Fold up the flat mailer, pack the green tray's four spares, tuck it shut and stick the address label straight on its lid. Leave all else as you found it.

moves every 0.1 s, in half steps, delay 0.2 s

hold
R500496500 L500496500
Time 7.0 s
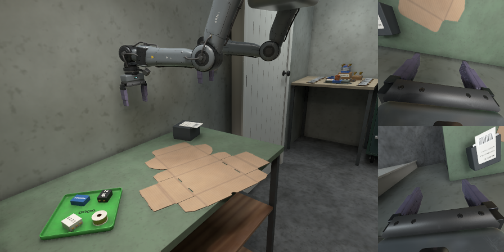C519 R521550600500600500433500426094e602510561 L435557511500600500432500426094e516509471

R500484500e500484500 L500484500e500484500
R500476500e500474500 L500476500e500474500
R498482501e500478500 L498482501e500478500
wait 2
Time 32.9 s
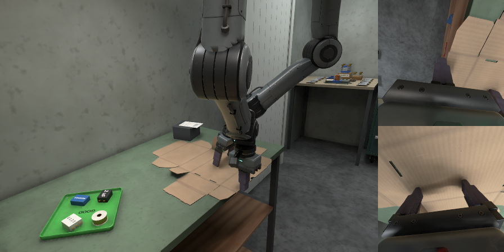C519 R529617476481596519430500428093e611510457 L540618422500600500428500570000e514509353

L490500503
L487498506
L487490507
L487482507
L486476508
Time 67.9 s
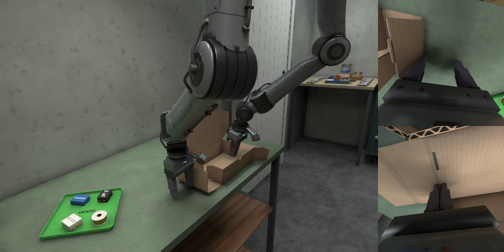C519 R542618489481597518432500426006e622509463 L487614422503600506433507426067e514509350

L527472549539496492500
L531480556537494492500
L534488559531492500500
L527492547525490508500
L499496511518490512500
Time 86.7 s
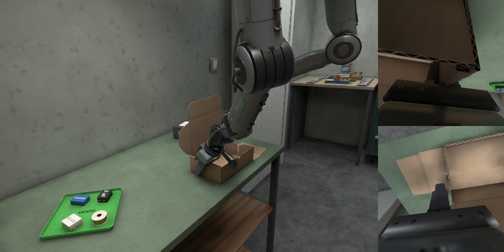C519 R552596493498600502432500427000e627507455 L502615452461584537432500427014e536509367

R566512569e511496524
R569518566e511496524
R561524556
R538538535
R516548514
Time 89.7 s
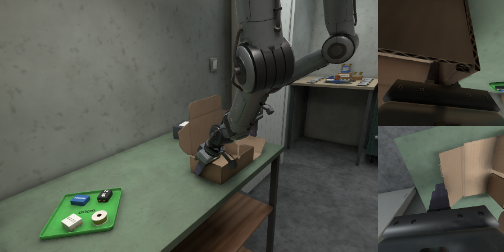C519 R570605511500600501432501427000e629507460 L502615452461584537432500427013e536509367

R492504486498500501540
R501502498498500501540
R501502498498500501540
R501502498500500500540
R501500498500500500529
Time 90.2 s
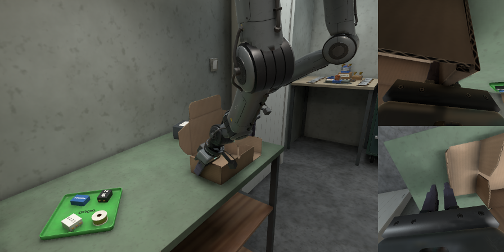C519 R566604507500600501432500427025e628507459 L502615452461584537432501427013e536509367

hold
hold
hold
R502506499
R505526503
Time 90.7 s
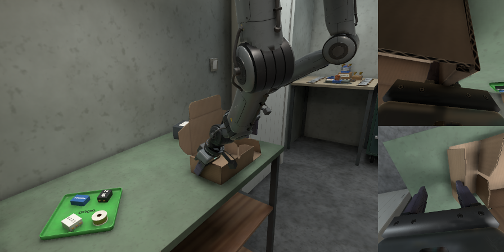C519 R565604507500600501431500427068e628507458 L502615452461584537432501427013e536509367

R508546506
R511554511
R514554513
R508542506
R498524494
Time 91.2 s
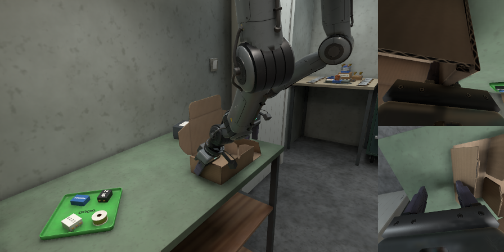C519 R567612508500600500431500427068e625507462 L502615452461584537432501427013e536509367

R495504489499498502500
R492488486496500507500
R488474485491500515500
R480468480488500526500
R472468474488500532500
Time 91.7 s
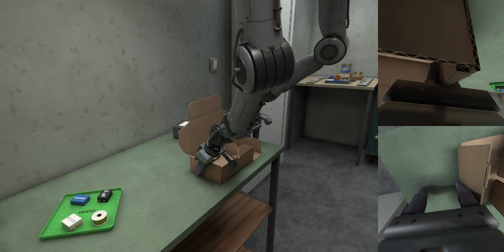C519 R568616509498600499431498427067e624508464 L502615452461584537432500427013e536509367

R465468470489502536500
R456474466489504538500
R449482464489506536500
R444488461496506532500
R448496466505508526500
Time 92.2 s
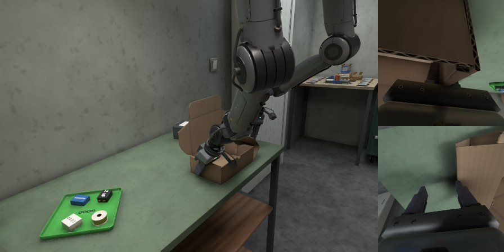C519 R563607504470595489435471430067e626508456 L502615452461584537432500427013e536509367

R486508487509510518500
R522516519513510511500
R538522542515508509500
R536520542515508509500
R525500533515508509500
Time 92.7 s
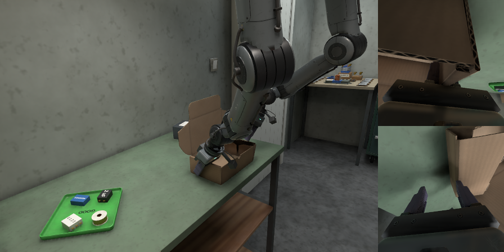C519 R556604502448585494438458434068e627507450 L502615452461584537432500426013e536509367

R510478520513508511500
R490476503513508511500
R473482482513506509500
R459484471508506508500
R456486468
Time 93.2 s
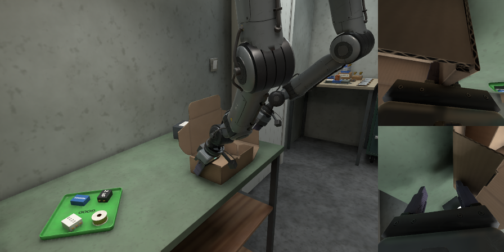C519 R560603509440579508438459433068e630506447 L502615452461584537432500426013e536509367

R452488461502502501500
R448492454
R447496450
R454502452502500499486
R469506461507500494500
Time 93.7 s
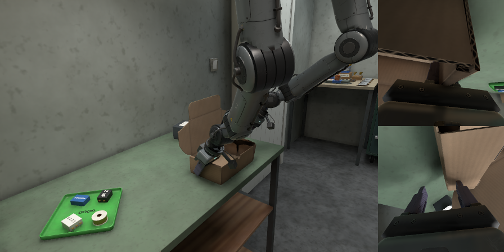C519 R548599499437577513438460433068e626505436 L502615452461584537432500426013e536509367

R481506474511500489500
R485508481513500486500
R488510485515500486490
R493516489513500488500
R498524494510500489492
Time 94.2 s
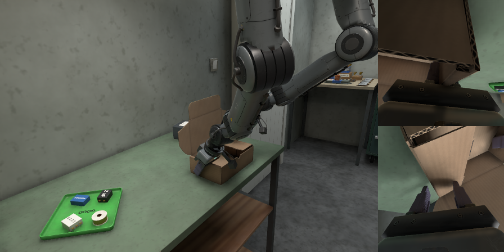C519 R539600490442579518435469430054e622504428 L502615452461584537432501426013e536509367

R502528499510500489500
R501532498510500489487
R504534501517500485500
R501536498522498480469
R507532504522500475500
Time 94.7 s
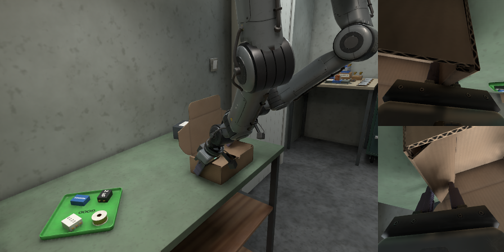C519 R539605490452583529432486428031e619504426 L502615452460584537432500426013e536509367

R504526499521500478500e477508514
R501522496514500484500e486508518
R500522494506500492500
R500522494498500501500
R501522496493502506500
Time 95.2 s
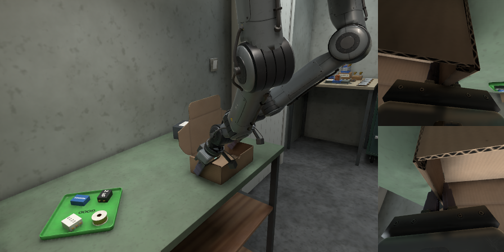C519 R541609492466583545432511427014e615505428 L502615452460584537432500426013e536509367

R501522496489502507500
R501522498490500509500
R503522497493500504500
hold
hold
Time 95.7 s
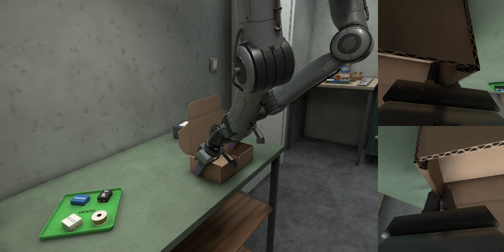C519 R541609492460583538432501427012e618505429 L502615452461584537432500426013e536509367

R502526501506500507508
R501532504512500513500
R501542502
R502550501501502504508
R502538501
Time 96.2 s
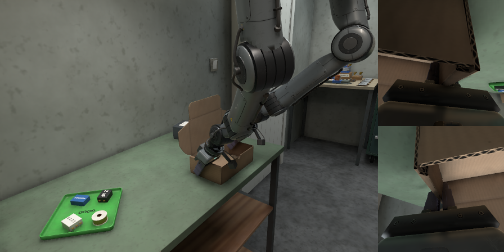C519 R540609492456579542432500427013e619505429 L502615452461584537432500426013e536509368

R502530499497500503500
R502530499496500507508
R502528499496500509500
R502528499
R502528501502500506500
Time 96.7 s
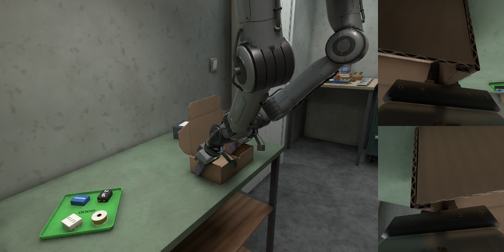C519 R540614492455580540432498427014e616506432 L502615452461584537432500427013e536509367

R503526503510500499500
R505526503517500493500
R503526503515500496500
hold
hold
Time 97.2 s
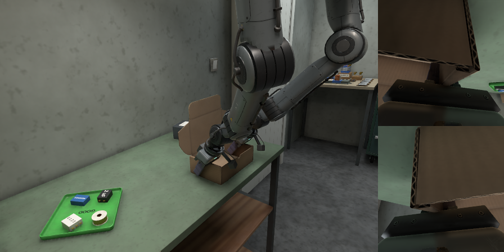C519 R541615492457580542432502427014e615506432 L502615452461584537432500427013e536509367

R504518499496502499520 L502512493501502504521
R505512497487502497500 L505506495
R504506499494502500500
R502498501500502500500 L505498495502502501500
R504466499497502495500 L508468492497502495500
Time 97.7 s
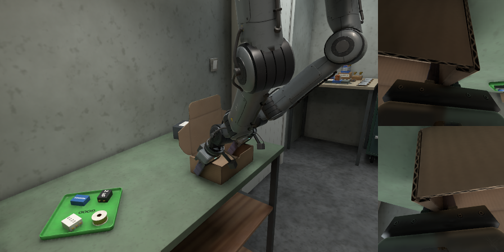C519 R541615492460584537432500426014e615507432 L502615452460584536432500427013e536509368

R507432496491500490500 L508434490491502490500
R507416494488500487500 L506416492489500489500
R511420493488498485500 L503418489488500487540e502496462
R528454488490488486500 L478442462491494488540
R549488481494478487500 L451468432494486493540
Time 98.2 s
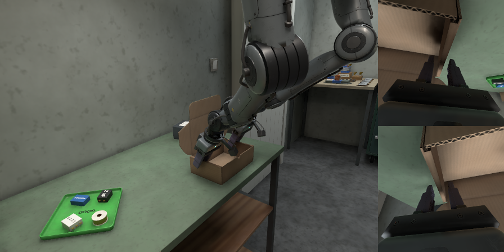C519 R543602491467589531432500427034e620504426 L504603450466589531431500427034e539508359

R560502478496474486500 L443478418496484493531
R560504478496474486500 L441478416498484492500
R557502481496472486500 L439480419498482494500
R561502480496472486500 L443484418497482495500
R561502480496472486500 L448488414496484493500
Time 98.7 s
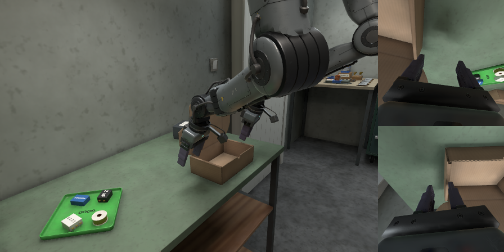C519 R555596486474594520447504415034e632500426 L492591433472593523440502420083e538506344

R556504479496474486500 L449492410496484493500
R553502482496476486500e530486504 L453496409497484495500
R546502486495480489500 L456500410497484495500
R527502491497488495500 L455500408496482493500
R508502498499496498500 L455500408498482492500
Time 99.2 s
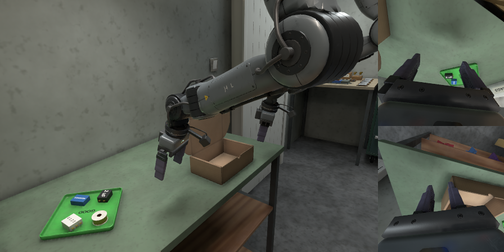C519 R571596480483598511472506404034e643496428 L477588409475595516454502411094e543502334

L457500408498484494500
L457500408497484495500
L455498408496484493500
L456498410496484493500
L457500410496482493500
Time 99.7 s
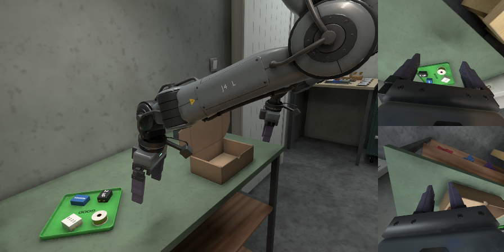C519 R575596479485598509477506403034e645495428 L465588383479597509469502405094e549500336

L457500408496482493500
L458498414497484495500
L463498425497488495500
L478500456499492496500
R500500500
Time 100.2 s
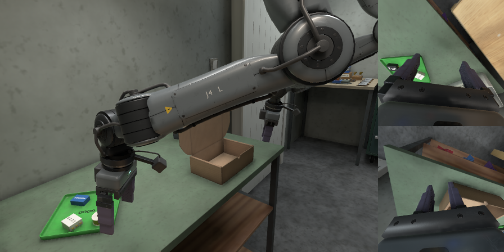C519 R575596479485598509477506403034e645495428 L453587357484599503485501401094e544504343

hold
hold
B501500499
L500500500 B509501491
B524502476
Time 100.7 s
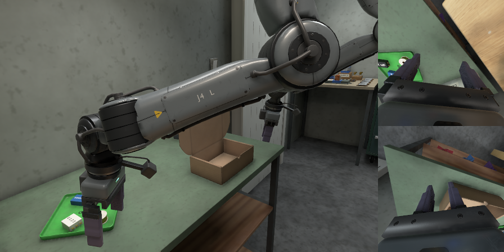C519 R575596479485598509477506403034e645495428 L450587352486599502488501401094e541505344

B538503461
B548503451
B550503449
B545502454
B534502465
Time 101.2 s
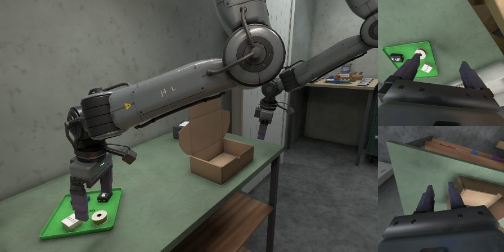C519 R571596488486598511467506406034e636495429 L434587375486599504478501403094e523505357

B519501480
hold
hold
hold
hold
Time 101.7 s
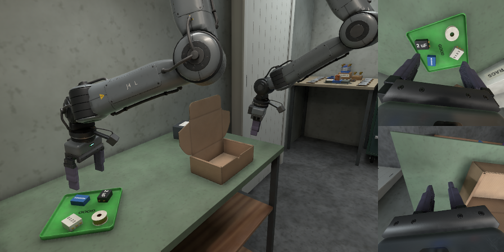C519 R568596498487598512456506410034e626495432 L419587401487599505467501406094e506505373

hold
hold
L514536482500512500473
L526572466500524500500
L531576461500524500500
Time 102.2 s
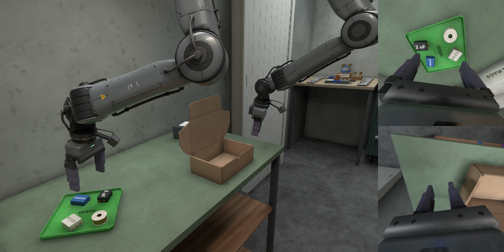C519 R569596497487598512456506410034e627495432 L420587400487599505467501406094e507505373

L523560471500520500500
L512534484
hold
L500500500
hold
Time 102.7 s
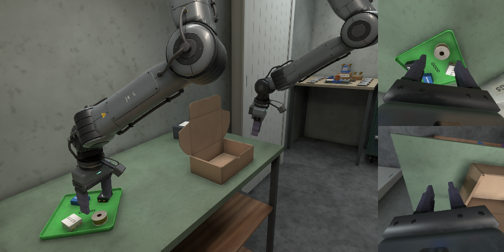C519 R569596497487598512456506410034e627495432 L426604392488599508451501413067e504503364

hold
hold
L500532500
L502564499
L502562499
L500544500
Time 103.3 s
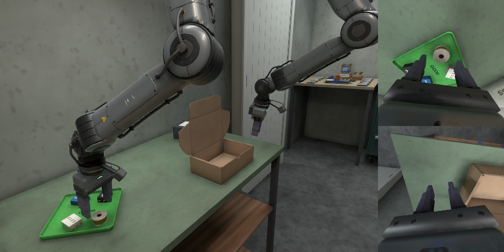C519 R569596497487598512456506410034e627495432 L426609392488599508451501413067e503503364

L500524500
hold
hold
L499498498500502500497
L500500500
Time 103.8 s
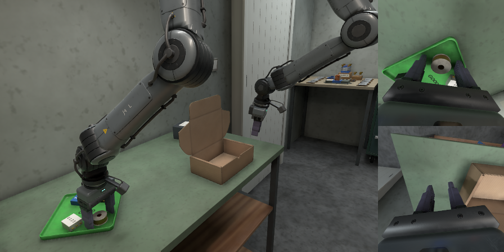C519 R569596497487598512456506410034e627495432 L426617392488599508451501413067e497505367

L500500500
hold
hold
L500500500500500500497
hold
